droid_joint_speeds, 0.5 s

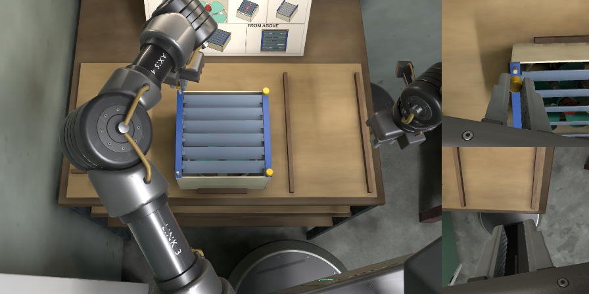R joints 133 22 -96 132 -69 36 24, 354 -127 256, 0 0 -100, 1 -100 0, 22. L joints 120 18 -125 78 -73 33 -64, 607 232 186, 0 1 -100, -49 -87 0, 14. Torso joints 724. Base. Camera 168 260 1045, 30 -9 -95, -25 -97 1

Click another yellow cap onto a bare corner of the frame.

[0.00, 0.00, 0.00, 0.00, 0.00, 0.00, 0.00, 0.80, -0.08, 0.02, 0.01, 0.03, 0.05, -0.08, 0.04, 1.00, 0.000, 0.000, 0.000, 0.000]
